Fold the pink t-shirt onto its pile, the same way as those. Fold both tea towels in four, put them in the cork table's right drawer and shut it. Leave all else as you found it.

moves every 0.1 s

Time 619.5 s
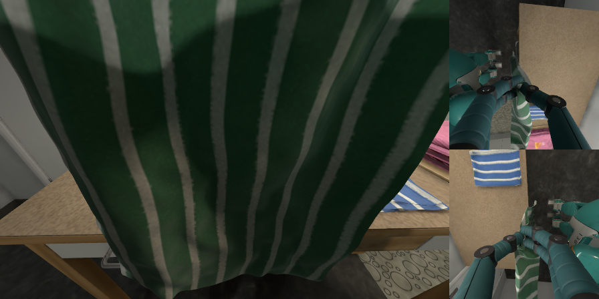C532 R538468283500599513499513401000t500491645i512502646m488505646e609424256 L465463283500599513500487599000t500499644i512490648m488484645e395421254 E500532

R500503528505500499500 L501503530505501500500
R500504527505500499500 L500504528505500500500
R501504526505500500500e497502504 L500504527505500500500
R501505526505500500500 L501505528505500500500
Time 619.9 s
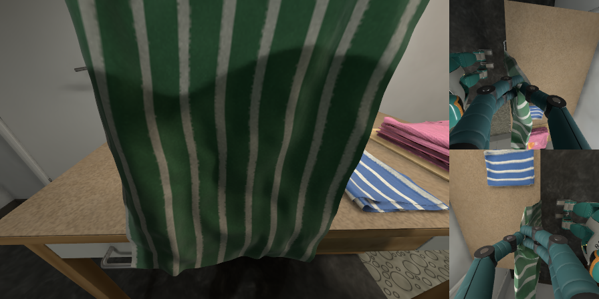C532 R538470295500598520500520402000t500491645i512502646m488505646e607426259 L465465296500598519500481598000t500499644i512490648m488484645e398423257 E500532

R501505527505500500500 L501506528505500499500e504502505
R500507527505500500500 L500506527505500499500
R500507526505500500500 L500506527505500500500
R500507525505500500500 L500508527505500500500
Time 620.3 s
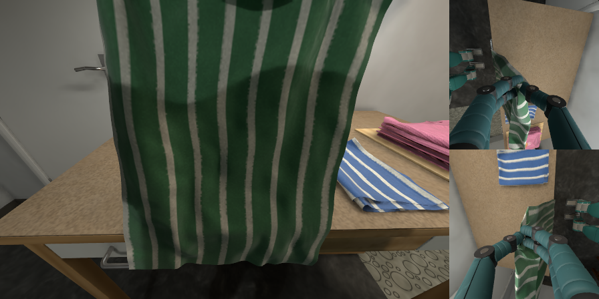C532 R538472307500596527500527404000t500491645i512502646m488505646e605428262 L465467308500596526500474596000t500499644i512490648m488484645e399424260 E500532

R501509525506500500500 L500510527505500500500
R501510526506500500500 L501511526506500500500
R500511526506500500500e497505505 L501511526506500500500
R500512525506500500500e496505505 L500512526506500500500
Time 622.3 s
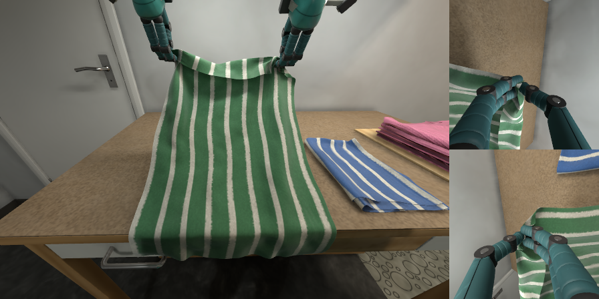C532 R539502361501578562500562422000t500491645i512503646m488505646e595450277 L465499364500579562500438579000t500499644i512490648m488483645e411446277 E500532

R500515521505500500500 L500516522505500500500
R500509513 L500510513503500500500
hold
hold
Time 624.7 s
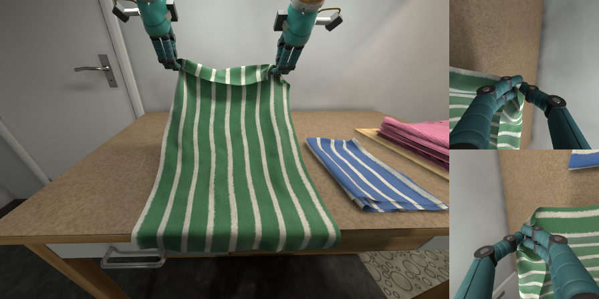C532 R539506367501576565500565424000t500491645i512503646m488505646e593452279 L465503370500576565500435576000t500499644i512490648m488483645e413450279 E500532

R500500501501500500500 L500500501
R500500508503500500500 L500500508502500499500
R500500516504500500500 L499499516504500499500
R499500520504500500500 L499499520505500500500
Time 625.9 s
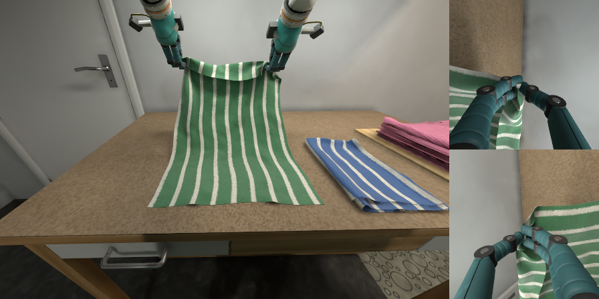C532 R538505384500565576500576435000t500491645i512503646m488505646e585458283 L465502388501565576500424565000t500499644i512490648m488483645e422455283 E500532

hold
hold
hold
hold
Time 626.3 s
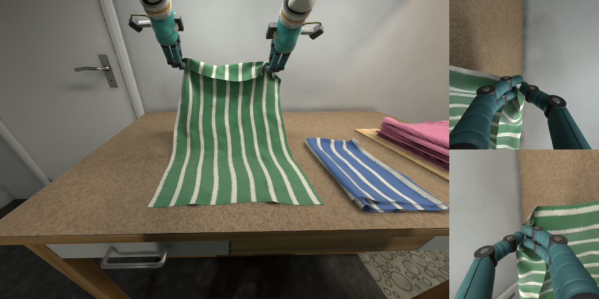C532 R538506384500565576500576435000t500491645i512503646m488505646e585458283 L465503388501565576500424565000t500499644i512490648m488483645e422455283 E500532

hold
L500501500
hold
hold
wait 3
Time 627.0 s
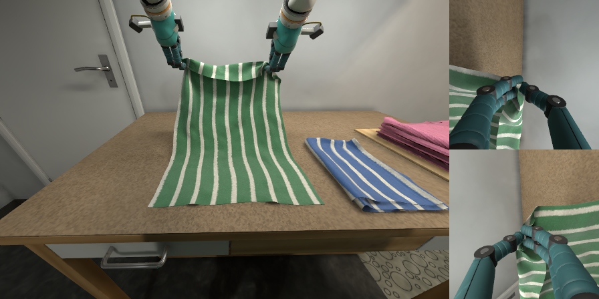C532 R538506384500565576500576435000t500491645i512503646m488505646e585458283 L465503388501565576500424565000t500499644i512490648m488483645e422455283 E500532

R501512498497500500500 L501510496497500500500
R501524495495500500500 L501521492494499500500
R501527493494500500500 L501523490493499500500
R501520492493500501500 L501517488494500500500
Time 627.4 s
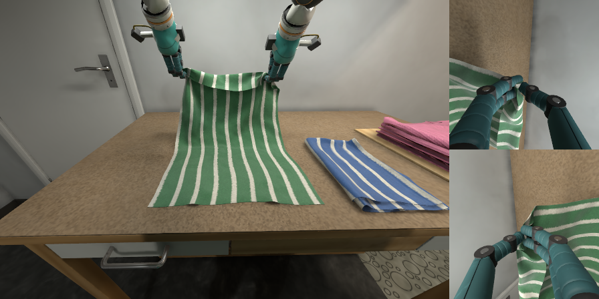C532 R538514382500570572500572430000t500491645i512503646m488505646e585461283 L465510385500570571499429570000t500499644i512490648m488483645e422458283 E500532

R501513488492500501500 L501511484493500500500
R501509485491500500500 L500508481491500500500
R501506481490500500500 L500506479490500501500
R500505478490500500500 L500505477490500500500
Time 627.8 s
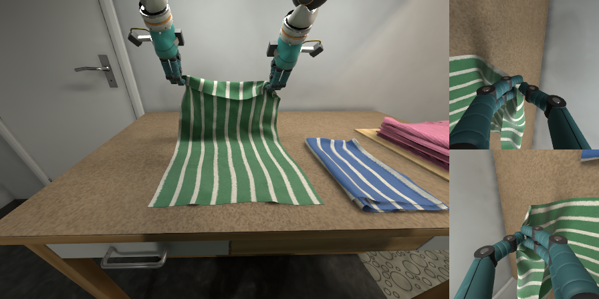C532 R539519376499579562500562421000t500491645i512503646m488505646e586461283 L465514377499579562500438579000t500499644i512490648m488483645e420457283 E500532

R499504477490500500500e505492498 L501504475490500500500
R499504477490500500500 L500503475490500500500
R500503478491500500500 L500503475490500500500
R500504478491500500500 L500503476491500500500
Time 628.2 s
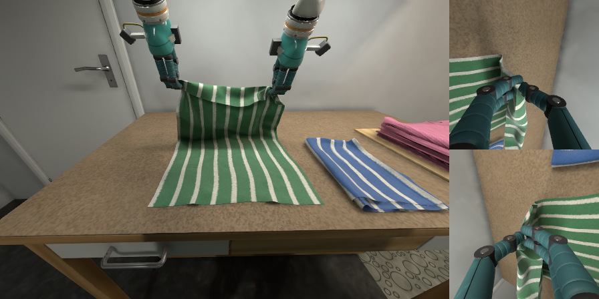C532 R539520365499587550500550413000t500491645i512503646m488505646e589459282 L465516365500587550500450587000t500499644i512490648m488483645e416455281 E500532

R500503479491500500500 L500503476491500500500
R500503479491500500500 L500503476491500500500
R500503479491500500500 L500503477491500500500
R500504479490500500500 L500504477490500500500
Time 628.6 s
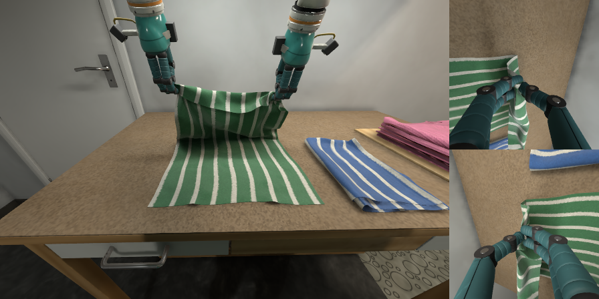C532 R539522355499593538500538407000t500491645i512502646m488505646e591458281 L466517354500593538500462593000t500499644i512490648m488484645e413454280 E500532

R500505480490501500500 L500505478490500500500e498496498
R500506480490500500500 L500507478490500500500
R500507480490500500500 L500508478490500500500
R500510481490500500500 L500511478489500500500
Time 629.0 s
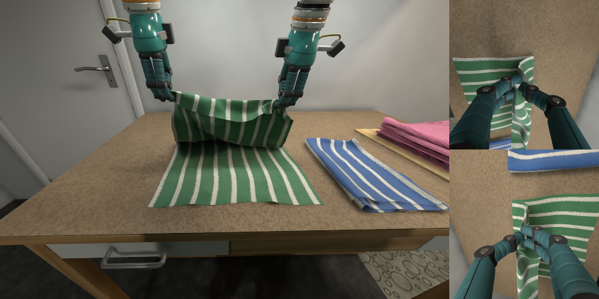C532 R539525346500597523500523403000t500491645i512502646m488505646e591458280 L466520344500597523500477597000t500499644i512490648m488484645e412453279 E500532

R499511482489500500500 L500512480489500500500
R500512482489500500500 L500513480489500500500
R500513482489500500500e498503502 L500514481489500500500
R500514482489500500500e497504502 L500515481489500500500
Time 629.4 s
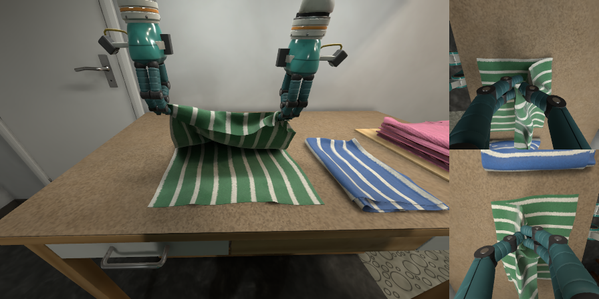C532 R539530337500600507500507400000t500491645i512502646m488505646e591460281 L466526335500600507500493600000t500499644i512490648m488484645e412456280 E500532

R500514484490500500500 L500516482490500500500
R500513485490500500500 L500515484490500500500
R500515485489500500500 L500518484489500500500
R500516486489500500500 L500519484489500500500
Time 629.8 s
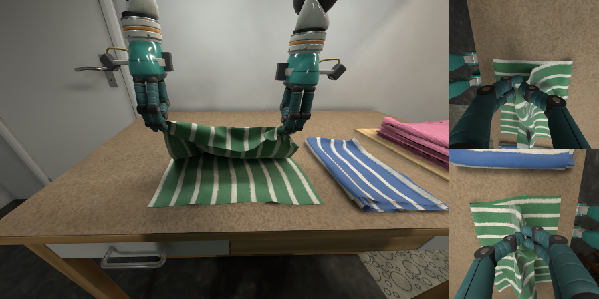C532 R539536330500600491500491400000t500491645i512502646m488505646e589464282 L466533327500600491500509600000t500499644i512490648m488484645e413460281 E500532

R499517487489500500500 L500519485490500500500
R500517487490500500500 L500520486490500500500
R500517487490500500500 L500520487490500500500
R500517489490500500500 L500520488490500500500
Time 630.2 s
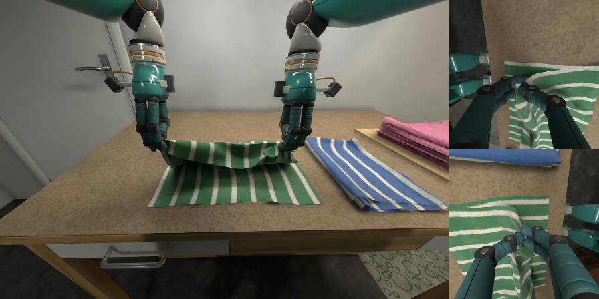C532 R539543324499597476500476403000t500492645i512502646m488505646e586470283 L466542320500597476500524597000t500499644i512490648m488484645e415467282 E500532

R500511493 L500512492494500500500
L499504497498500500500
R500499500500500500500
L500500500
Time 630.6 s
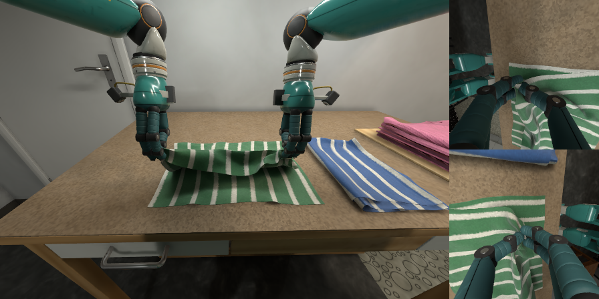C532 R539546322499596471500471404000t500492645i512502646m488505646e585472283 L465545318500596470500530596000t500499644i512490648m488484645e416469282 E500532

hold
hold
R501501497497500499500 L500502497497500500500
R502502493494500499500 L500504493495500500500
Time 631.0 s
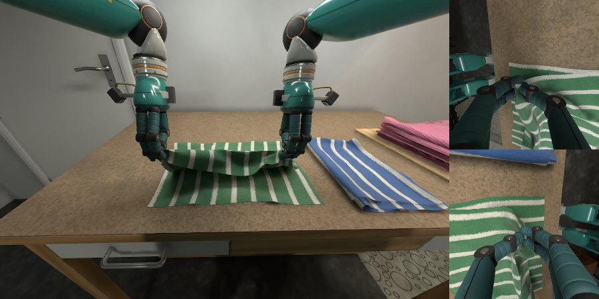C532 R539546322500595469500469405000t500492645i512502646m488505646e584473283 L465545317500595469500531595000t500499644i512490648m488484645e417470282 E500532

R502505492493500500500 L499507492494500500500
R501505494494500500500 L499507493493500500500
R501506495494500500500 L499507494493500500500
R501506496493500500500 L500507496494501500500
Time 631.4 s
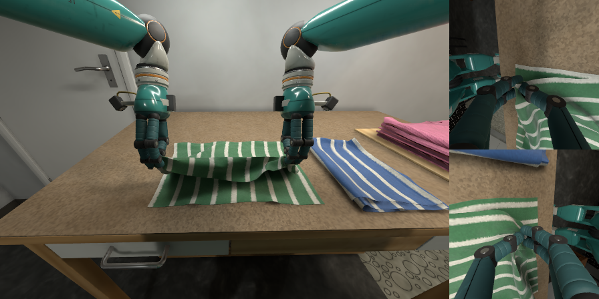C532 R539548319500592460500460408000t500492645i512502646m488505646e582476284 L465548314500591459500541591000t500499644i512490648m488484645e419473283 E500532

R500507497494500500500 L500508498495501500500
R500509498496500499500 L500509499496500500500
R501510498497500499500 L500510499496500501500
R500510499498500500500 L500509500
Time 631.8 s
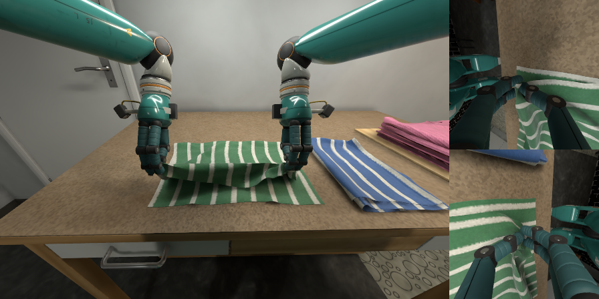C532 R540552317501588453500453412000t500492645i512502646m488505646e578480284 L465552313500588453500547588000t500499644i512490648m488484645e423477284 E500532

R500509501 L500509501499500500500
R500508502499500500500 L500509502
R500508503 L500509503
R500508504 L500508504
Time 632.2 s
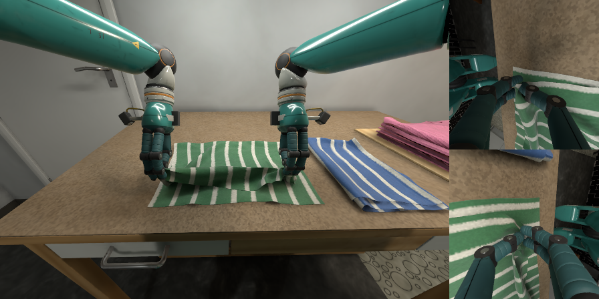C532 R539556318500588452500452412000t500492645i512502646m488505646e574483284 L465556314500588452500548588000t500499644i512490648m488484645e425480284 E500532

L500505503
hold
hold
hold
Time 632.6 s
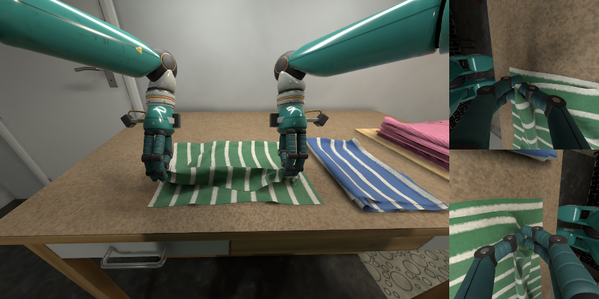C532 R539557319500588452500452412000t500492645i512502646m488505646e573483284 L465557314500588452500548588000t500499644i512490648m488484645e426480284 E500532

hold
hold
hold
L500499500
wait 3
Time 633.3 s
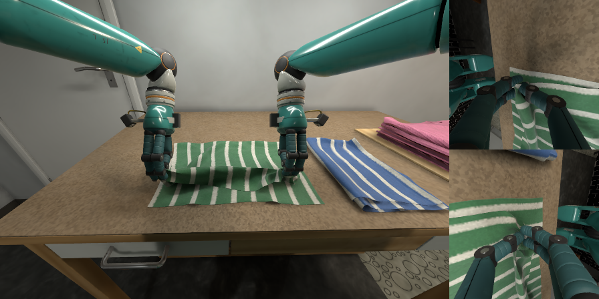C532 R539557319500588452500452412000t500492645i512502646m488505646e573483284 L465557314500588452500548588000t500499644i512490648m488484645e426480284 E500532

R500499498501500500500t500512494i500492496m500491496e504495500 L500500499t500489493i500515493m500505498
R500499497t500500498i500505499m500503499 L500500498501500500500t500504499i500503497m500499500
R500499497501500500500t500486500i500519501m500516500 L500499497t500522501i500489498m500493501
R500500497501500500500t500482501i500523501m500520500 L500500496t500527502i500484499m500491502
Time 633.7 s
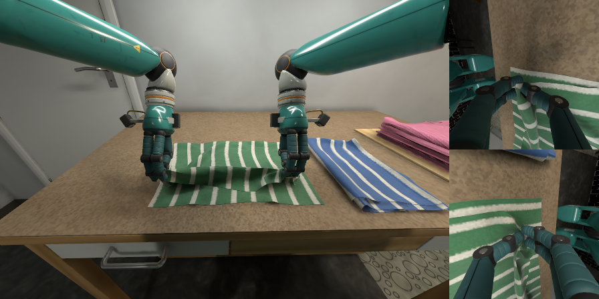C532 R539557318500588453500453412001t500489644i512507645m488508645e575482284 L465557314500588453500547588001t500505644i512489647m488482645e425480284 E500532

R500499497t500483502i500520501m500519501 L500500497501500500500t500526502i500483500m500491502
R500499497501500501500t500491501i500511501m500510501 L499500498t500513500i500490500m500495501
R500500497i500504500 L500499497501500500500t500504500i500496500
R500500497501500500500 L500499497
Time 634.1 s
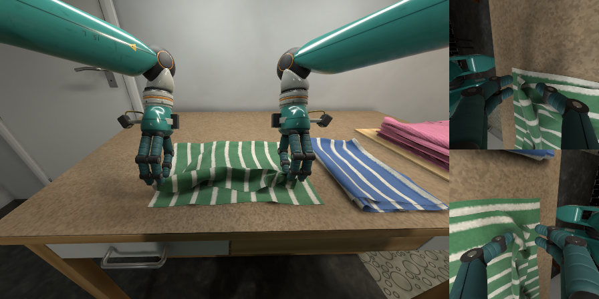C532 R539557316500589454500454411036t500473646i512526647m488526647e578481284 L465557312500589454500546589037t500528645i512474646m488474647e423479283 E500532

R500500497502500500500 L500499497501500499500
R500499497 L500500497
R500499497501500500500 L500500497501500500500
R500500498501500500500 L500500497
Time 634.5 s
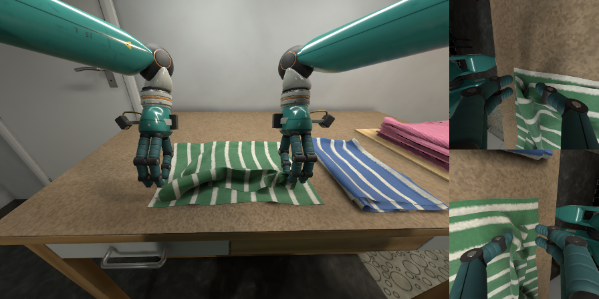C532 R539556315500590456500456410036t500473646i512526646m488526647e581480283 L465556311500589455500545589036t500527646i512474646m488474647e421479283 E500532

R500500499 L500499498501500500500
hold
hold
hold
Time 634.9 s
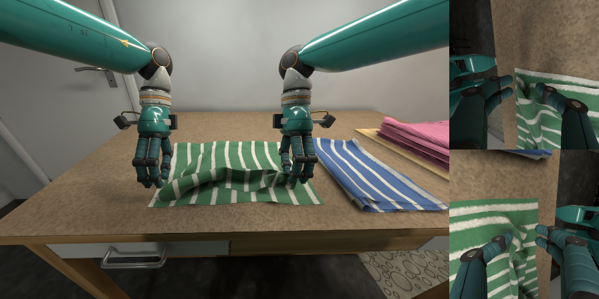C532 R539556315500590457500457410036t500473646i512526646m488526647e582480283 L465556310500590456500544590036t500527646i512474646m488474647e420478283 E500532

R500494499507500500500 L500495500506500500500
R500488498513500500500 L500489499513500500500
R500484498515500500500 L499485498516500500500
R499486498515500500500e522479493 L499487498515499500500
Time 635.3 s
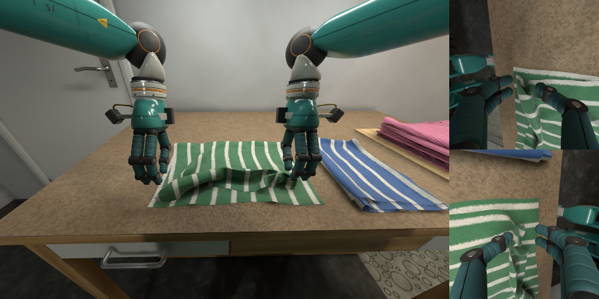C532 R539552314500596471500471404036t500473646i512526646m488526647e590475281 L465552310500596471500529596036t500527646i512474646m488474647e412472281 E500532

R500487499515500500500 L500487499515499500500
R500488499514500500500 L500488499514500500500
R500492499508500500500 L500492499508500500500
L500497499502500500500
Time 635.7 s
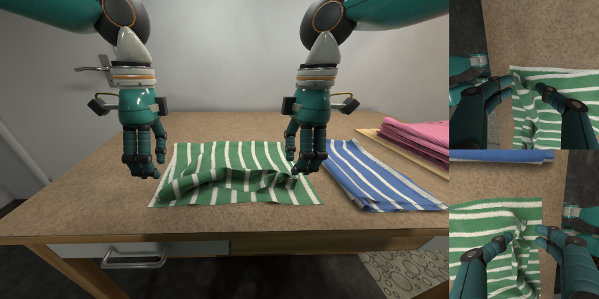C532 R539548314500599490500490401036t500473646i512526646m488526647e597468278 L465548310500599490499510599036t500527646i512474646m488474647e406466278 E500532

R500500500500500500500 L500500501
hold
hold
R504501504494500500500 L504501505494500500500
